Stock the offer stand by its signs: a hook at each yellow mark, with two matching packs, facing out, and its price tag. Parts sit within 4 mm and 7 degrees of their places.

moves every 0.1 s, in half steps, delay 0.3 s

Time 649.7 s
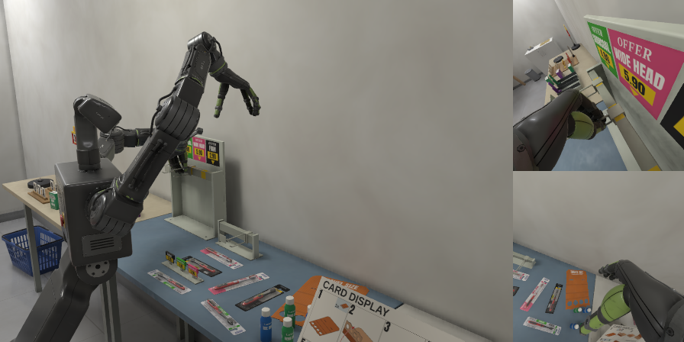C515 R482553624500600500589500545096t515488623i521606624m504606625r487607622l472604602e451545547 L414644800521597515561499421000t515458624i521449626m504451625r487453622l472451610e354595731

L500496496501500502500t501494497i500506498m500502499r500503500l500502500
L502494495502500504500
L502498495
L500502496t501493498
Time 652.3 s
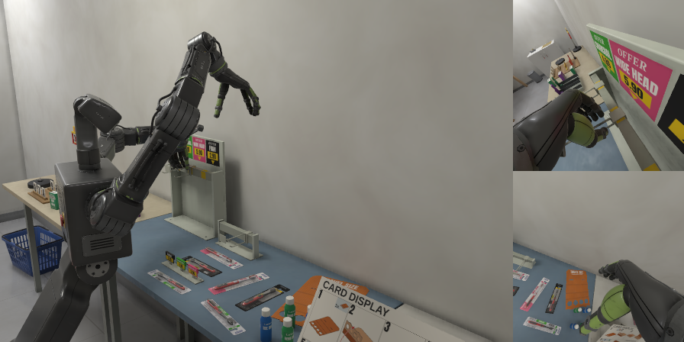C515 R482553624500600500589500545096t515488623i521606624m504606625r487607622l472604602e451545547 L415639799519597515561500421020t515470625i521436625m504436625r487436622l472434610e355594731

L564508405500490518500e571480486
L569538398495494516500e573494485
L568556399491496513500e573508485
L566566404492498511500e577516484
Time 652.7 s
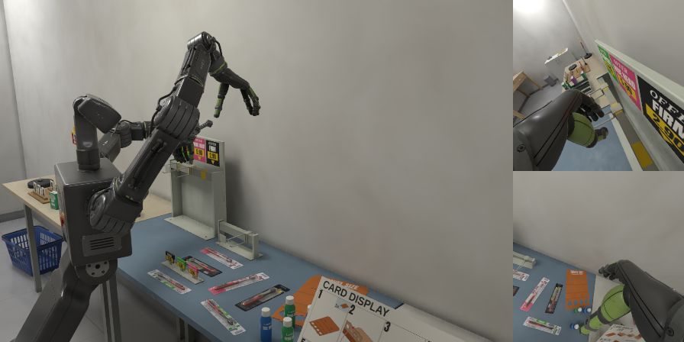C515 R482553624500600500589500545096t515488623i521606624m504606625r487607622l472604602e451545547 L423631788507597522566512426020t515470625i521436625m504435625r487436622l472434610e363588729

L568568408495500507500e580522480
L571570410e575526476
L573568414497504499500e578530472
L577566414498506496500
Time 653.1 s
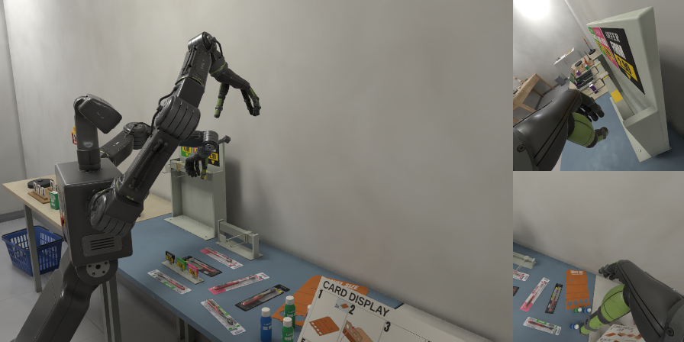C515 R482553624500600500589500545096t515488623i521606624m504606625r487607622l472604602e451545547 L437644767497598517567515427020t515470625i521436625m504436625r487436622l472434610e379589726

L580564415500506491500
L578564416501506488500
L576564415500504487500e569540454
L571562415499504485500e563540452
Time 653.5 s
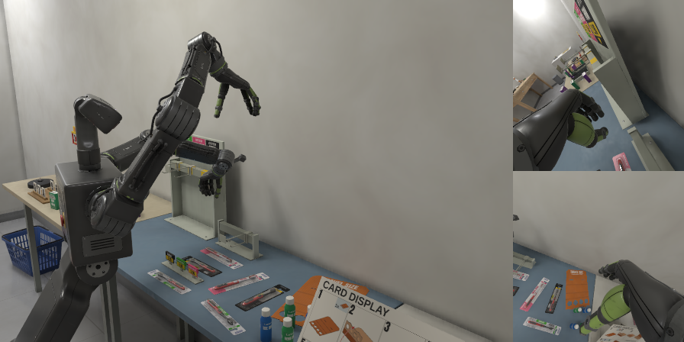C515 R482553624500600500589500545096t515488623i521606624m504606625r487607622l472604602e450545547 L454660748498599517565514425020t515470625i521436625m504436625r487436622l472434610e395595720

L566558417499504485500e555536450
L553550428497502486500
L542538441498502487500
L527524460500502491500
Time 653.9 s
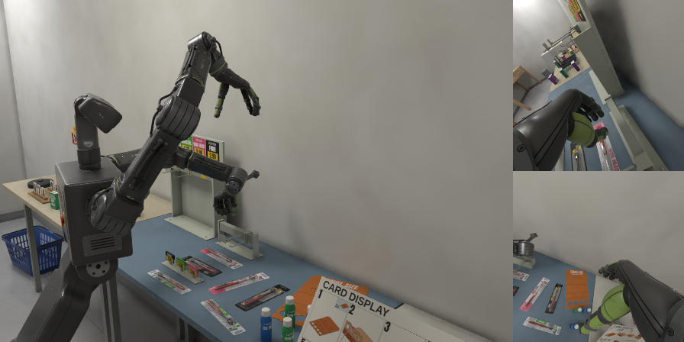C515 R483553624500600500589500545096t515488623i521606624m504606625r487607622l472604602e450545547 L471674730509598516563507423020t515470625i521436625m504436625r487436622l472434610e410604710

L515514477499500494500
L504504491
hold
L497498499
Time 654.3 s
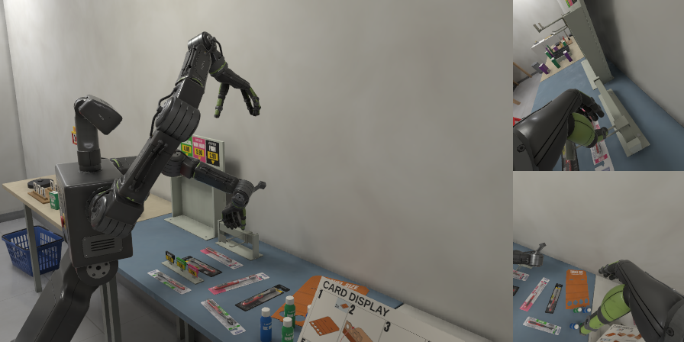C515 R483553623500600500589500545096t515488623i521606624m504606625r487607622l472604602e450546548 L480682718516597516563502422020t515470625i521436625m504436625r487436622l472434610e417610703

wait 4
L496498502
hold
hold
hold
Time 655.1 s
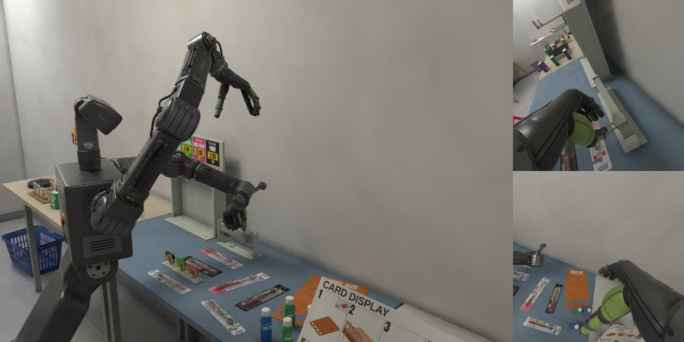C515 R483553624500600500589500545096t515488623i521606624m504606625r487607622l472604602e450546548 L481683718517597515563501423020t515470625i521436625m504436625r487436622l472434610e418611702

L497508499
L497518499
L497532499
L498538501
L498532501
